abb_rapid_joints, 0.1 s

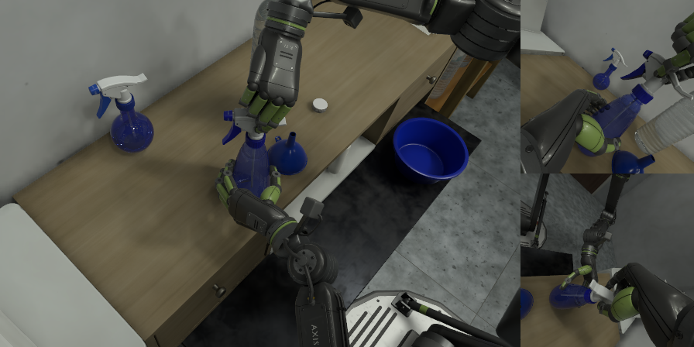R joints 93 -4 -79 37 123 -85 -102, 546 111 216, 22 25 -94, -73 68 1, 10, tips 15 29 124, 15 66 125, 6 43 74, -10 40 66, -21 39 60. L joints 13 36 -38 112 -21 -36 138, 538 120 80, 61 -75 -26, -78 -63 0, 60, tips 16 -11 124, 21 -85 126, 5 -88 125, -12 -88 122, -27 -85 109. Torso joints 340. Camera 270 489 762, 31 -46 -83, -74 -67 9
T_ROB_R: MoveAbsJ [92.6,-4.4,-79.4,36.8,122.6,-84.7,-101.7], vmax, fine, tool0;
T_ROB_R: g_MoveTo 10.2;
T_ROB_R: Set_thumb [15.2,29.1,124.2];
T_ROB_R: Set_index [15.3,65.8,125.4];
T_ROB_R: Set_middle [6.2,42.9,74.2];
T_ROB_R: Set_ring [-10.2,40.1,66.2];
T_ROB_R: Set_little [-21.5,39.0,60.0];
T_ROB_L: MoveAbsJ [12.9,35.7,-37.7,112.1,-20.6,-36.2,138.4], vmax, fine, tool0;
T_ROB_L: g_MoveTo 60.0;
T_ROB_L: Set_thumb [15.9,-11.5,124.5];
T_ROB_L: Set_index [21.3,-85.4,125.6];
T_ROB_L: Set_middle [5.0,-87.6,125.1];
T_ROB_L: Set_ring [-12.4,-88.4,121.5];
T_ROB_L: Set_little [-27.2,-85.0,109.4];
Set_torso [339.7];

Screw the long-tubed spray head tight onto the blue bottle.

T_ROB_R: MoveAbsJ [92.6,-4.5,-79.4,36.6,122.6,-84.7,-101.7], vmax, fine, tool0;
T_ROB_R: g_MoveTo 7.7;
T_ROB_R: Set_thumb [15.2,33.1,124.2];
T_ROB_R: Set_index [15.3,66.8,125.4];
T_ROB_R: Set_middle [6.2,43.9,74.2];
T_ROB_R: Set_ring [-9.7,40.1,66.7];
T_ROB_R: Set_little [-21.0,39.0,60.4];
T_ROB_L: MoveAbsJ [12.9,35.7,-37.8,112.1,-20.5,-36.2,138.4], vmax, fine, tool0;
T_ROB_L: g_MoveTo 45.4;
T_ROB_L: Set_thumb [14.6,-31.0,122.2];
T_ROB_L: Set_index [20.8,-77.0,125.4];
T_ROB_L: Set_middle [5.1,-81.7,124.9];
T_ROB_L: Set_ring [-12.2,-84.4,121.5];
T_ROB_L: Set_little [-27.3,-84.8,109.4];
